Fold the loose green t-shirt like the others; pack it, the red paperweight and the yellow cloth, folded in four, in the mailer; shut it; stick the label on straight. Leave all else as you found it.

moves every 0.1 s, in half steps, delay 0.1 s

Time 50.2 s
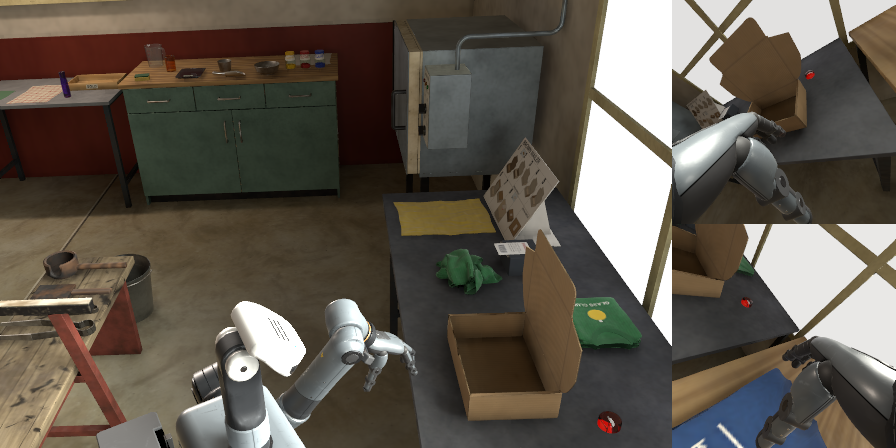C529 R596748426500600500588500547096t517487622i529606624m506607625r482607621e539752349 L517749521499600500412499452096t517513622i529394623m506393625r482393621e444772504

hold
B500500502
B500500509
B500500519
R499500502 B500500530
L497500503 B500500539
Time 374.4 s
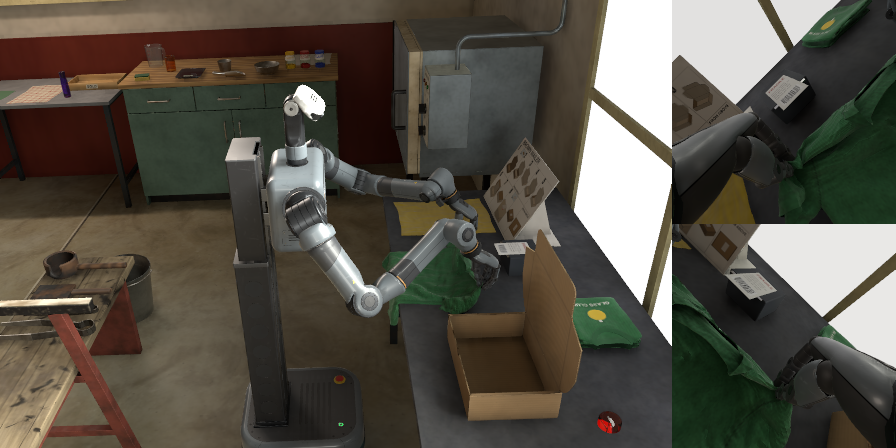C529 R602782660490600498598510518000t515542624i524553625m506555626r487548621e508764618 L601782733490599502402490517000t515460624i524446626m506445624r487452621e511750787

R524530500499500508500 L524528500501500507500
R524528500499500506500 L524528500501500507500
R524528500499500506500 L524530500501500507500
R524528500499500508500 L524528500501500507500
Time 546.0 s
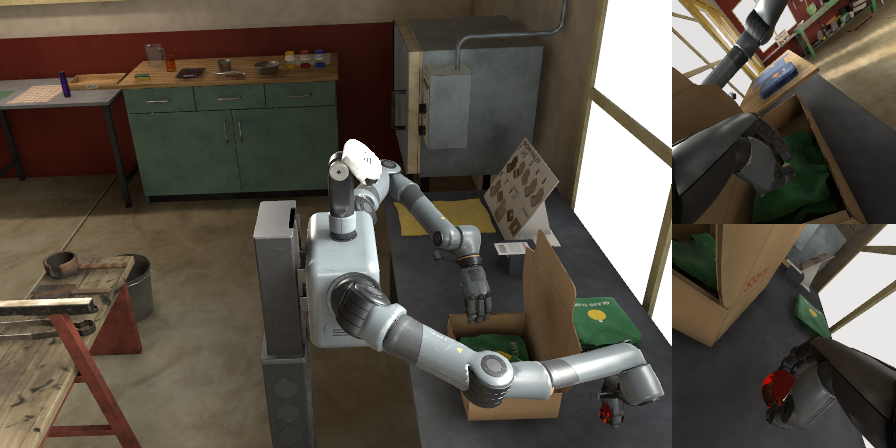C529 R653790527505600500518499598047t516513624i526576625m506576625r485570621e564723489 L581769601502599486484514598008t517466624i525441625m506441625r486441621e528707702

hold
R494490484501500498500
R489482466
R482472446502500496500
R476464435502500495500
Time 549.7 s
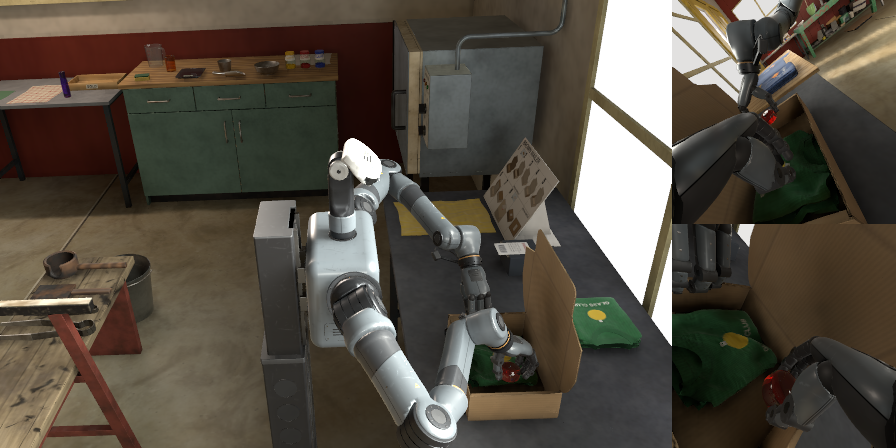C529 R596775551500600500591500542047t517513624i526576625m506576625r485570621e530727460 L581769601502599486484514598008t517466624i525441625m506441625r486441621e528706702

R500518500
R500528500
R500536500
R500542500498500499500
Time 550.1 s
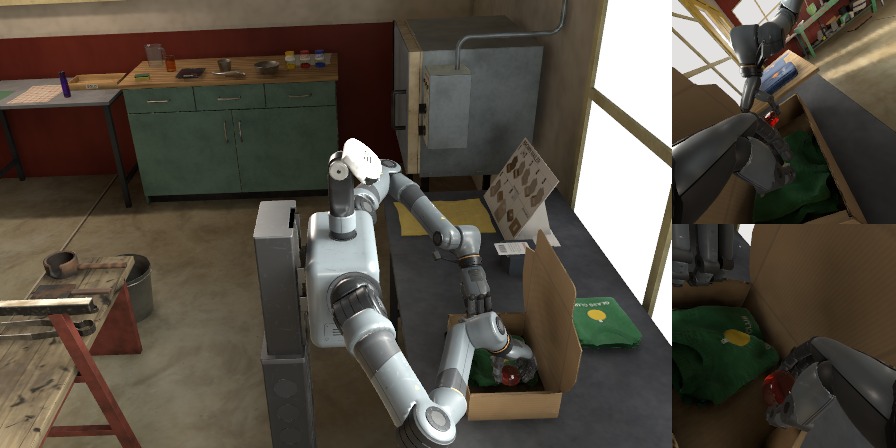C529 R596780551500600500591500542047t517513624i526576625m506576625r485570621e529730461 L581769601502599486484514598008t517466624i525441625m506441625r486441621e528706702

R500542500
R500540500
R498540499
R500534500
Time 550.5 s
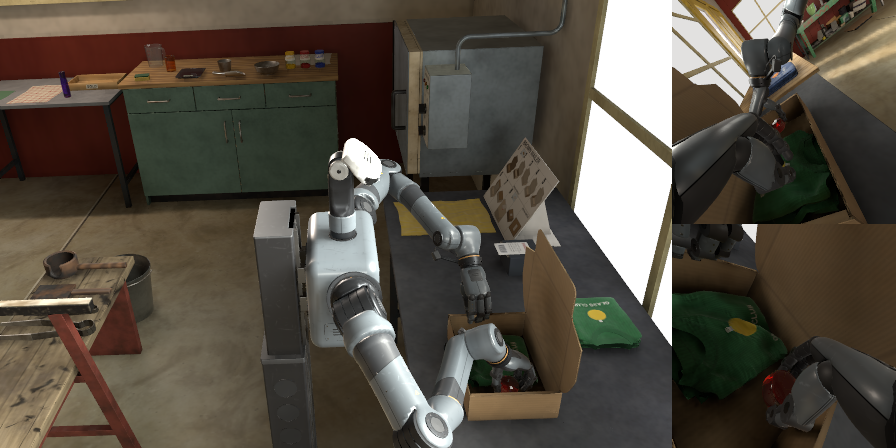C529 R596788551500600499591500542047t517513624i526576625m506576625r485570621e528734462 L581769601502599486484514598008t517466624i525441625m506441625r486441621e528706702

R499524502
hold
R500502500
hold
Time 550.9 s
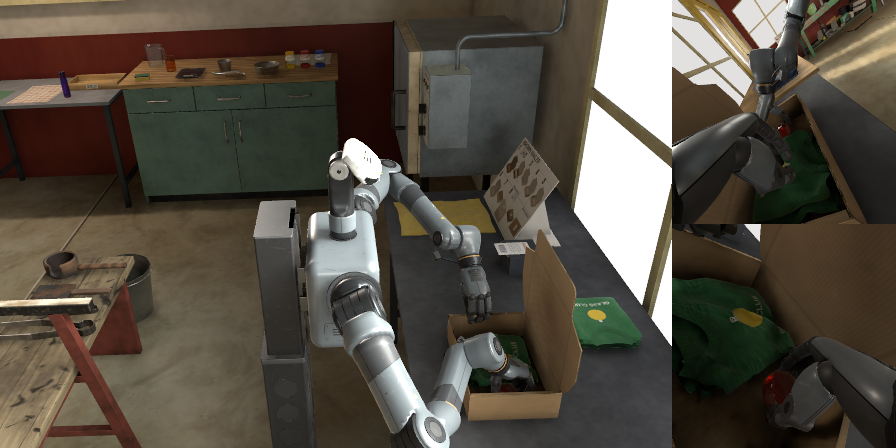C529 R596794551500600499591500542047t517513624i526576625m506576625r485570621e527737463 L581769601502599486484514598008t517466624i525441625m506441625r486441621e528706702

hold
hold
R500502500
R500506500
R500508500
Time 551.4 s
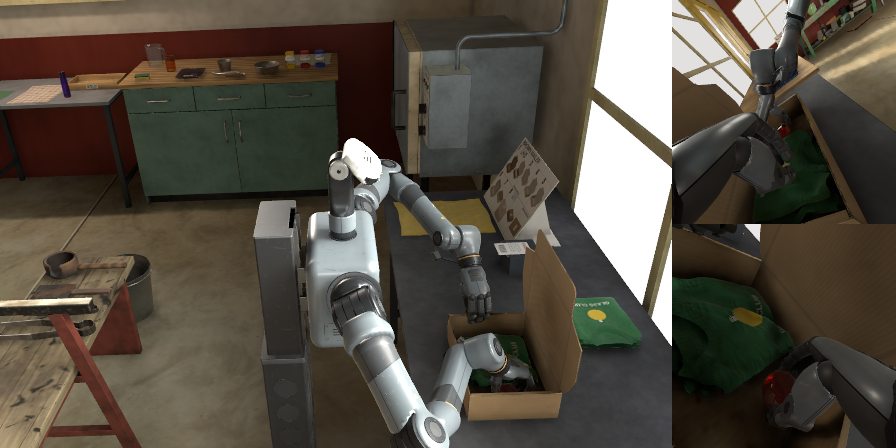C529 R596794551500600499591500542047t517513624i526576625m506576625r485570621e527737463 L581769601502599486484514598008t517466624i525441625m506441625r486441621e528706702

R500508500
R500508500
R500508500502500501500
R500508500
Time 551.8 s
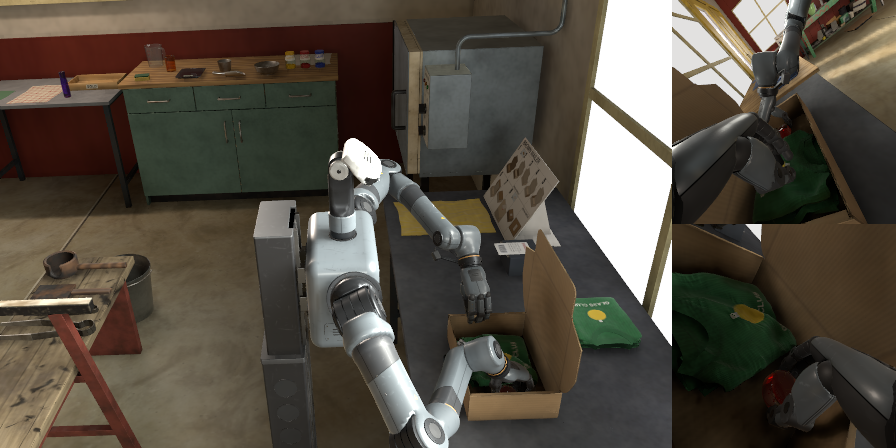C529 R597796551500600499591500542047t517513624i526576625m506576625r485570621e527738463 L581769601502599486484514598008t517466624i525441625m506441625r486441621e528706702

R499508497500502500500
R500498500500500500500
R500498500
hold
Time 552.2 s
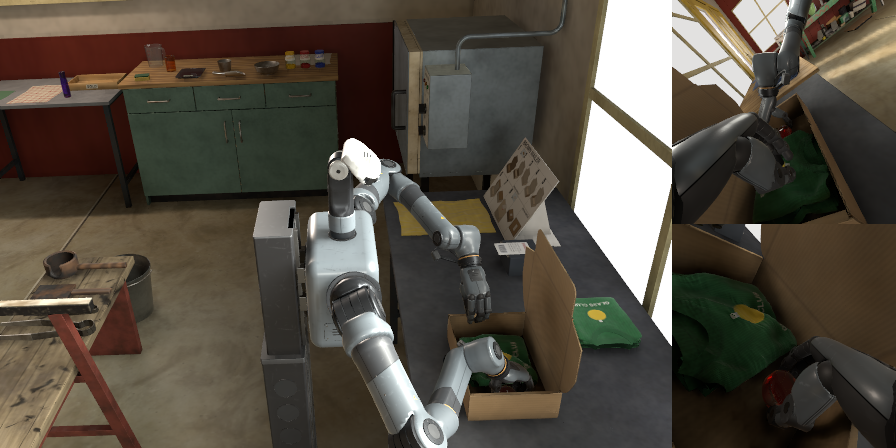C529 R597796551500600500591500542046t517513624i526576625m506576625r485570621e526738463 L581769601502599486484514598008t517466624i525441625m506441625r486441621e528706702

hold
hold
hold
Rt502516498i499490498m500496499
R499500497t501505500i500497500m500498500
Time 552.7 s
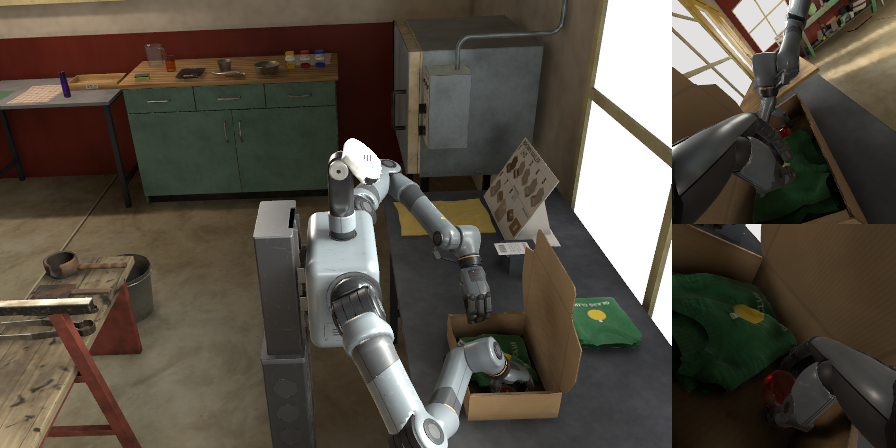C529 R597796551500600500591500542047t517513624i526576625m506576625r485570621e526738463 L581769601502599486484514598008t517466624i525441625m506441625r486441621e528706702

R499500497500502500500t500499500i500501500m500501500r500501500
Rt500499500i500501500m500501500r500502500
Rt500499500i500502500m500502500r500503500
Rt500498500i500502500m500503500r500503500
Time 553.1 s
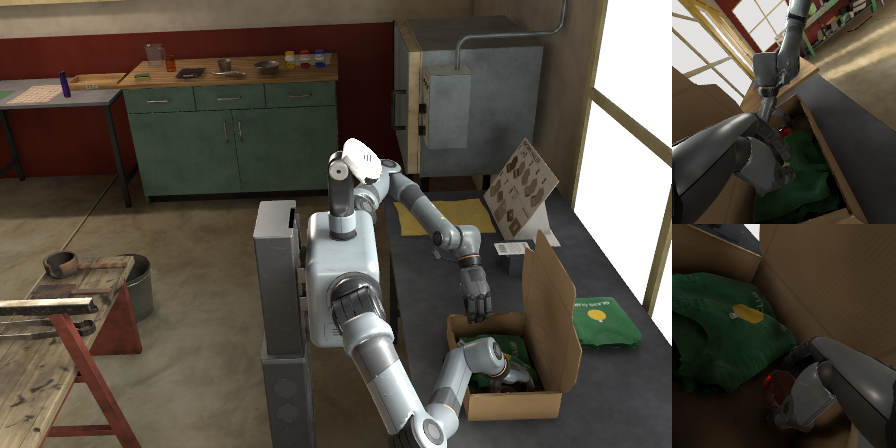C529 R596796551500600500591500541050t517511624i526578625m506578625r485571621e526738463 L581769601502599486484514598008t517466624i525441625m506441625r486441621e528706702

Rt500495500i501506500m500506500r499507500
Rt500493500i501508500m500509500r499513500
Rt500496500m500507500r499513500
Rt500499500
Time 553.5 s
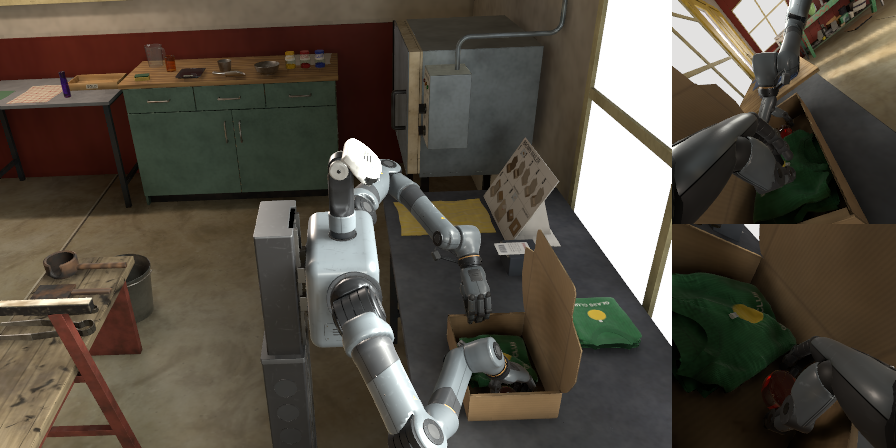C529 R596796551500600500591500541065t516505624i527586625m506586625r484584621e526738463 L581769601502599486484514598008t517466624i525441625m506441625r486441621e528706702

hold
hold
Rt500501500
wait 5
R499488502 L502498501500494500500
R499472502 L504496502502488501500
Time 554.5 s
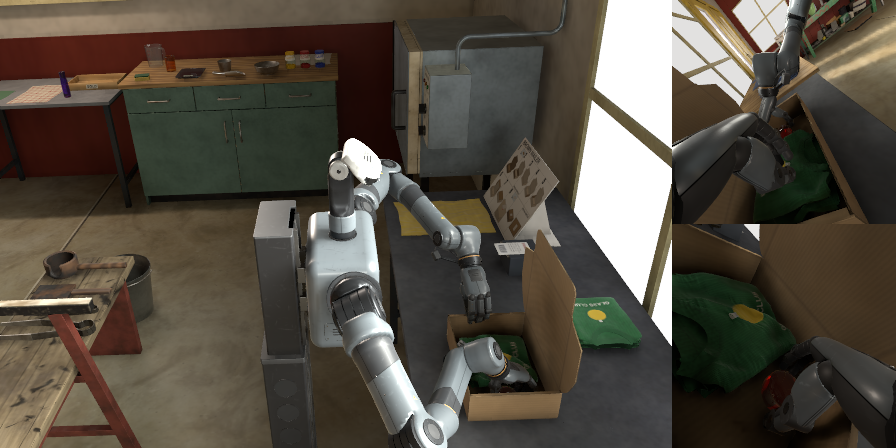C529 R596796551500600500591500541064t517506624i527587625m506587625r484587621e526738463 L581769601502599486484514598008t517466624i525441625m506441625r486441621e528706702

R499460502 L505496502502482501500
R499456502 L504496500502480501500e488528501
R499454502499498502500 L503496497504480500500e474588504
R500452500 L508494501504478500500e461650489
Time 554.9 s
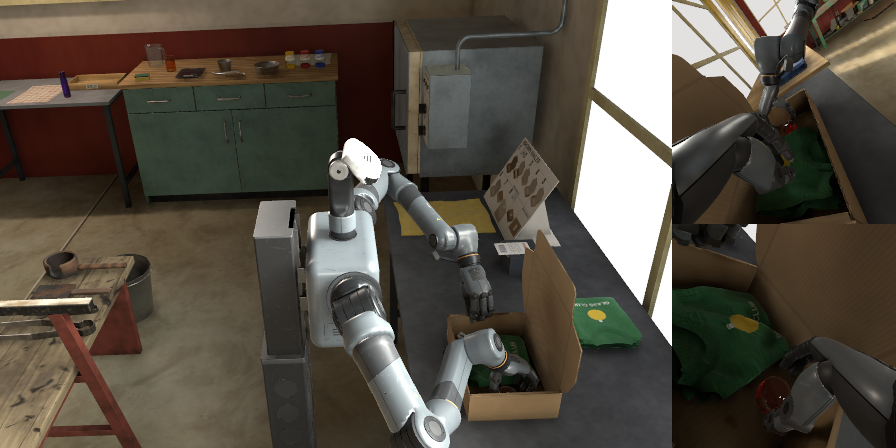C529 R596788551500600500591500541064t517506624i527587625m506587625r484587621e528734462 L582768601503599488471512595008t517466624i525441625m506441625r486441621e525714703

R500454500498500499500 L515494507503472499500e452688461
R500462500499504497500 L518494508503468499500e447702422
R498472499501506498500 L516494507503468499500e452686391
R499476497501508498500 L515494507502468501500e463642387
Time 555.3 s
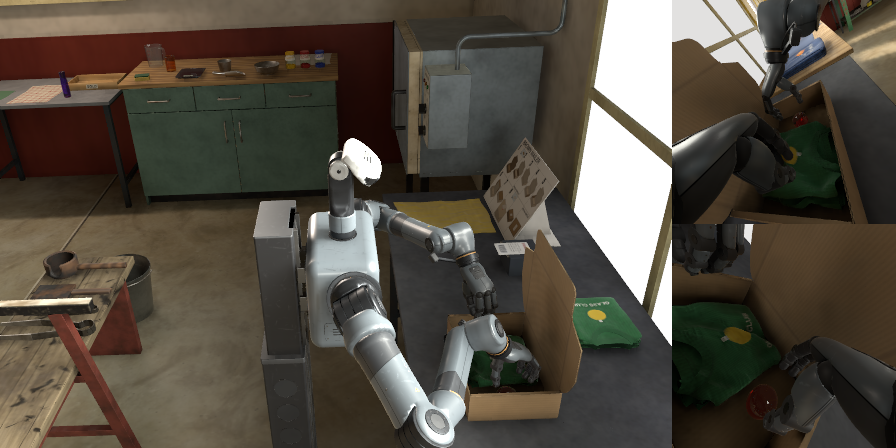C529 R596780551501600500591500541064t517506624i527587625m506587625r484587621e529731461 L585768602505599491454511588008t517466624i525441625m506441625r486441621e517744695

R499480497501508498500 L513496506504468502500e479590410
R500478500501506498500 L515496507504468502500e491552437
R500480500501506498500 L515496505502470501500e501526463
R501480498501508498500 L516496503503470499500e506510481
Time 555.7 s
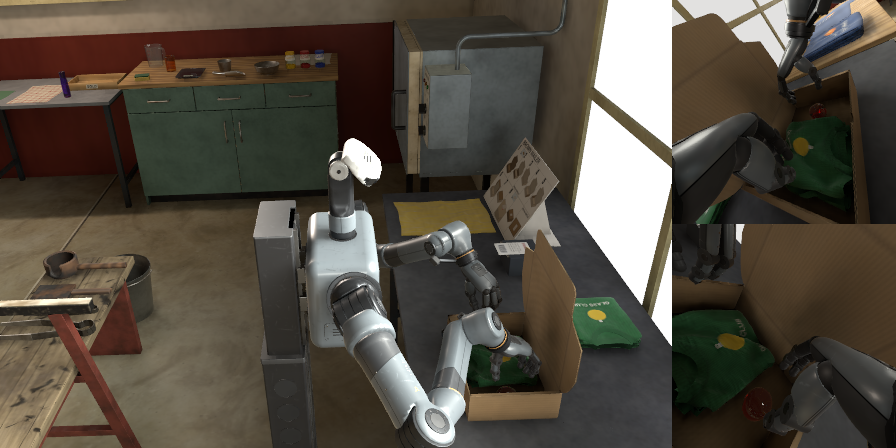C529 R596775551502600500593498536064t517506624i527587625m506587625r484587621e529730461 L588767604505600493434508575008t517466624i525441625m506441625r486441621e511766675

R502482496501508498500 L514496504503470499500
R502484496500510500500 L514496504502468501500
R499486497500510500500 L514498504501468503500
R501488498500512500500 L515498505501468503500
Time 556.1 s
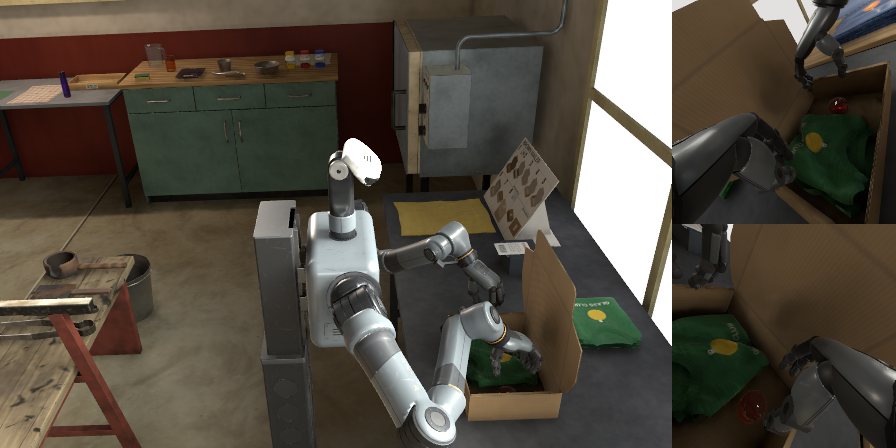C529 R597771550503600501595497530064t517506624i527587625m506587625r484587621e530729461 L591766606506600496418507557008t517466624i525441625m506441625r486441621e512768672

R502490496500512500500 L515498505502470501500
R502490495500514500500 L515500505502470501500
R502490495500514500500 L515500505501468503500
R502490496500512500500 L515500505501468503500
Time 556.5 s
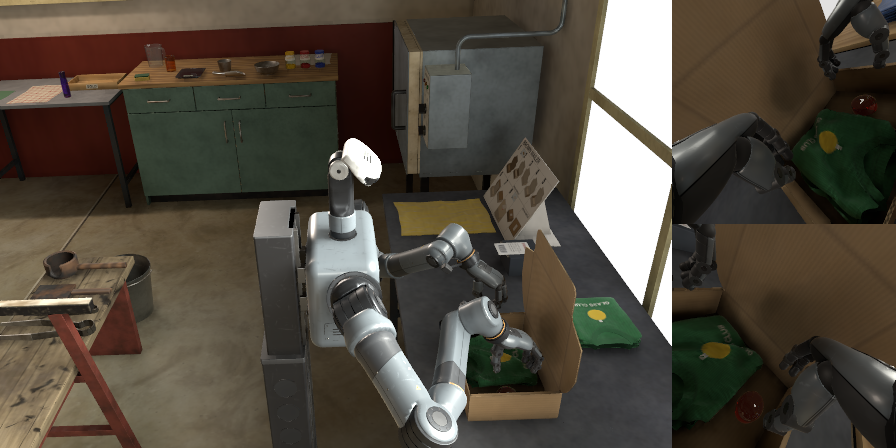C529 R597768550503600501598497521064t517506624i527587625m506587625r484587621e531730462 L594766607505600498407505537008t517466624i525441625m506441625r486441621e515769669

R502492496500512500500 L515500507502470501500
R502494496500510500500 L511500505502476501500
R502494496498508499500 L508498501500482500500
L504500502500490500500
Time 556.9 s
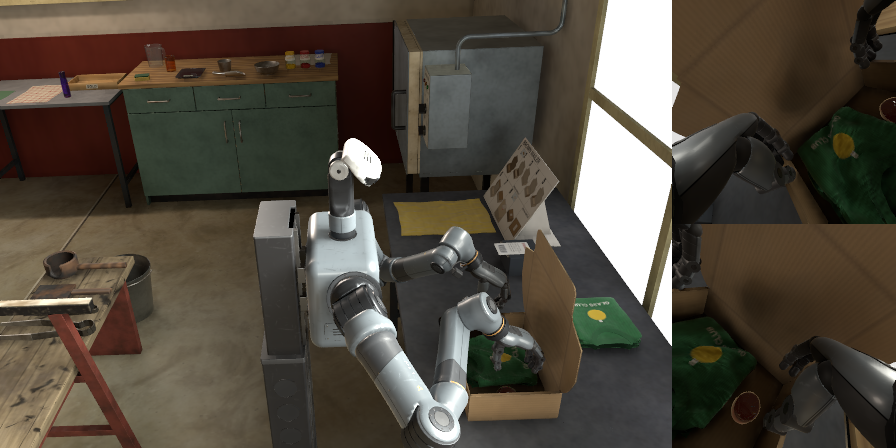C529 R597767549503600501599497512064t517506624i527587625m506587625r484587621e532730462 L597766608504600500401504516008t517466624i525441625m506441625r486441621e519770665

L502500501
hold
L500500500500500500500
hold
B500500503
B499500508
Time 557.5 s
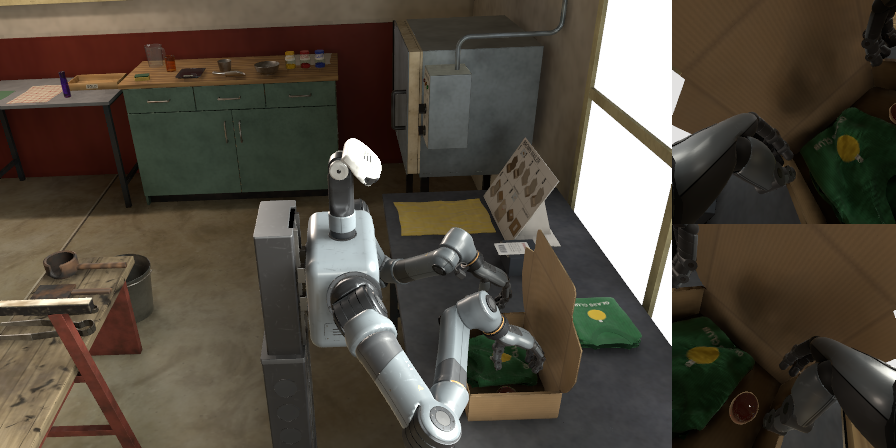C529 R597766548504600500599496510064t517506624i527587625m506587625r484587621e532731463 L598766608504600500401504511008t517466624i525441625m506441625r486441621e520770664

B498500516
B498500523
Re498510504 B497500530
R499500502 B496500535
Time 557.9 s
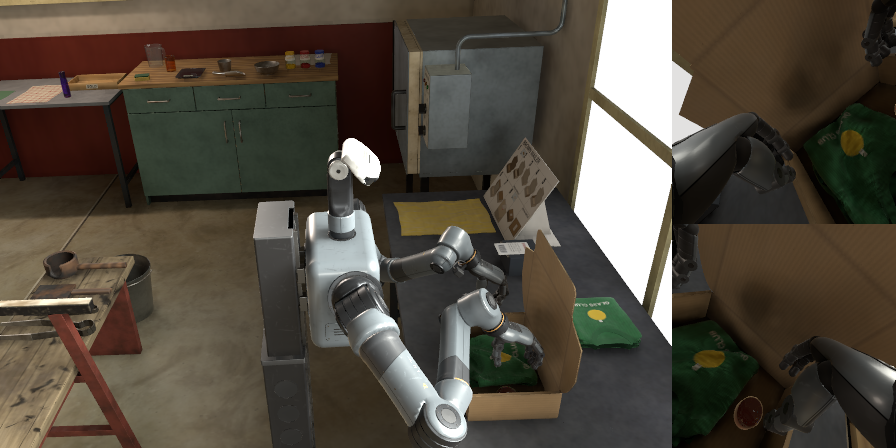C529 R598766553504600500599496514064t517506624i527587625m506587625r484587621e536731465 L596766613504600500400504507008t517466624i525441625m506441625r486441621e516770665

L499498502 B496500542
B495500547
L499500502 B494500552
R499500502e504492500 B494500557
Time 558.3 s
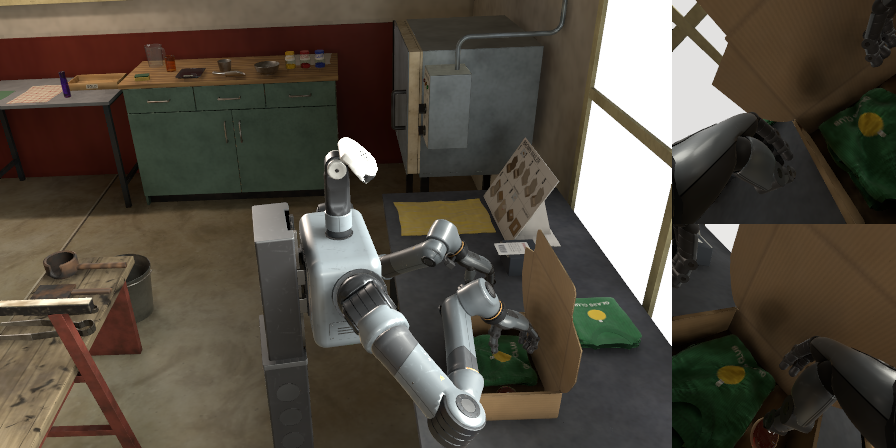C529 R598766567504600501597496526064t517506624i527587625m506587625r484587621e548732473 L589766626504600500400504495008t517466624i525441625m506441625r486441621e504770669

R499500502 B494500561
B493500567
B493499571
L497500501 B492499575
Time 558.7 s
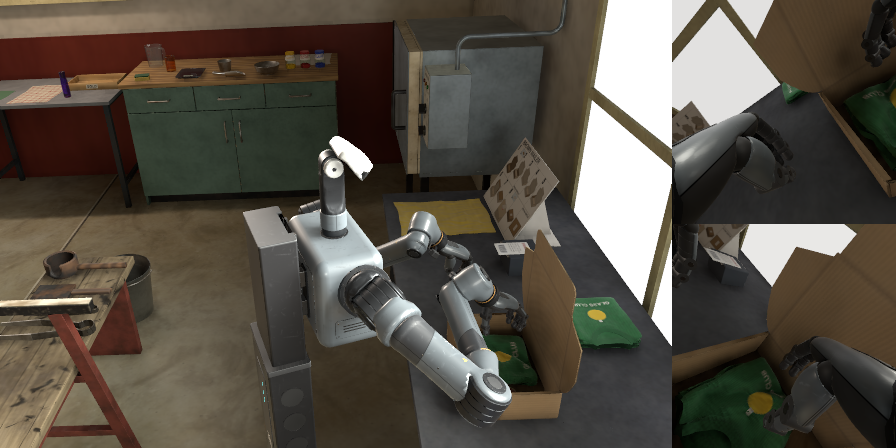C529 R596766588503600501590497543064t517506624i527587625m506587625r484587621e563731486 L576766645504600501403504477008t517466624i525441625m506441625r486441621e484770671

B492499578
B492499581
B492499583
B491499585
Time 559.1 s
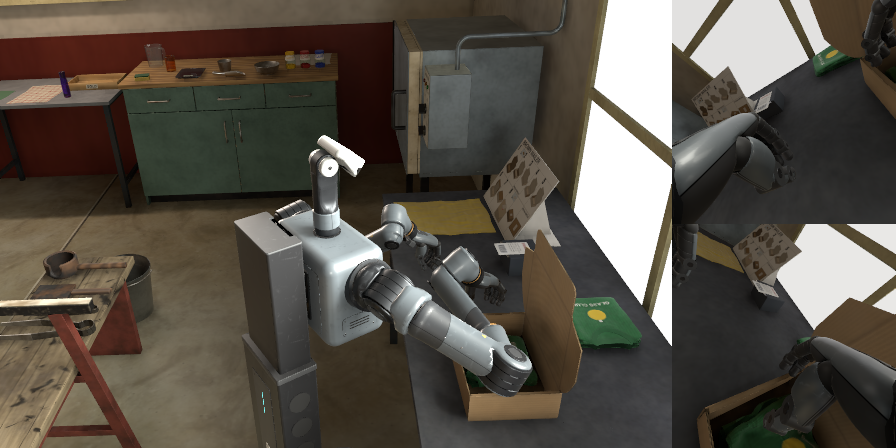C529 R587766614503600502578496562064t517506624i527587625m506587625r484587621e579731507 L555766665503600502410504456008t517466624i525441625m506441625r486441621e460770669

B491499586
R497498501 B491499586
B491499586
B491499586
